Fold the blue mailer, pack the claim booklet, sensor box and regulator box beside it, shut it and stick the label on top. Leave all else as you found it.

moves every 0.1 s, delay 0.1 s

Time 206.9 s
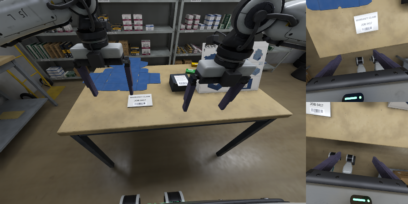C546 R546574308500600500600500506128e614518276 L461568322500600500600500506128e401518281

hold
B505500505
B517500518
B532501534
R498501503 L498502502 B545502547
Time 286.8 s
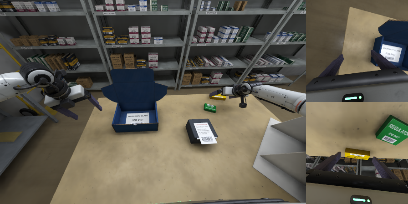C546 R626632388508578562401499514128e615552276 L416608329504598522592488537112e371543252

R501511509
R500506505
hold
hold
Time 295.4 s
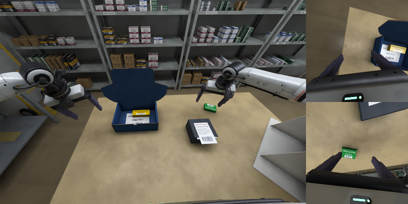C546 R591621360507597523405499532121e616544277 L416608329504598522592488537112e371543252

R522502502498502500500
R507501501
hold
hold
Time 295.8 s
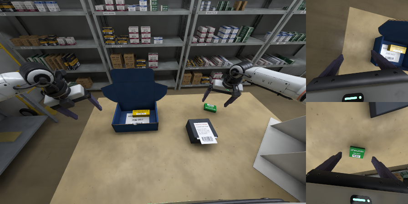C546 R599622361507598520406499535121e617545277 L416608329504598522592488537112e371543252

R502514502500501500477
R503528505500502500500
R503532505
R502526505500501500500
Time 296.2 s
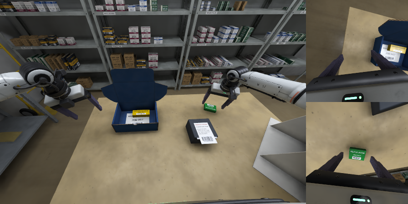C546 R600630362507598519407499536099e615547278 L416608329504598522592488537112e371543252

R502520504
R500515503
hold
R500502500
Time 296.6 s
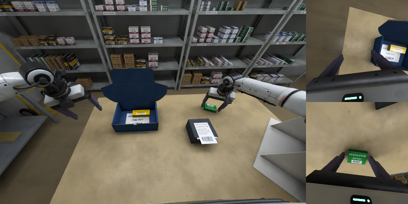C546 R601638364507598519407499537098e612551280 L416608329504598522592488537112e371543252

hold
hold
R500500500500500500471
hold
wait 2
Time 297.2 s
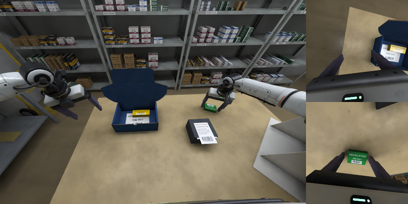C546 R601638364507598519407499537098e612552280 L416608329504598522592488537112e371543252

hold
hold
R498496500
R490476498500499500493
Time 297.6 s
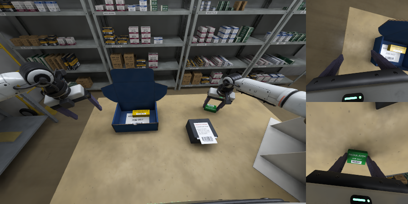C546 R601638364507598519407499537074e612552280 L416608329504598522592488537112e371543252

R479456496500498500504e507478497
R462458491500496500500
R446473486499494500500
R439482485499494500500
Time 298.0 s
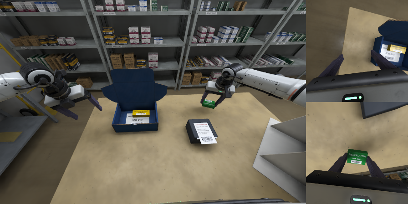C546 R591624362507598520406499534074e614545279 L416608329504598522592488537112e371543252

R438482486500494500500
R438482485500494501500
R438482485500493501500
R437484485499493500500e476492518
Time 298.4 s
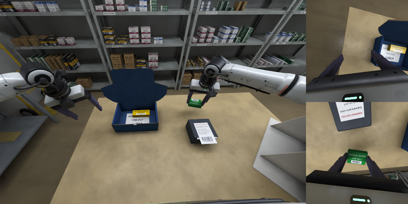C546 R561615354505598521403499524074e609543284 L416608329504598522592488537112e371543252

R437486485499493500500e471491520
R437490484500494500500
R437495484500494500500
R436498485500493501500
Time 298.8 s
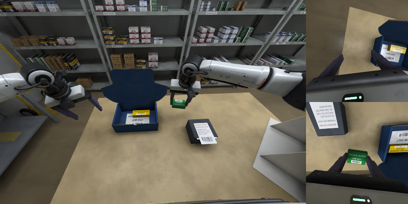C546 R534611348503598521401500514074e597540292 L416608329504598522592488537112e371543252

R436501485500493501500
R436502484500494501500
R436501484500494500500
R438501485500494500500
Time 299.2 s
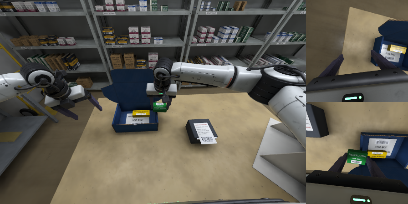C546 R506611341501598521400500505074e578541299 L416608329504598522592488537112e371543252

R442502486500494501500
R453501489501495501500
R466501492501496501500
R482500495
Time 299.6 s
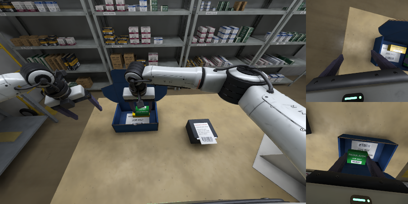C546 R483612336499598521400500497074e558542301 L416608329504598522592488537112e371543252

hold
hold
hold
R500519500
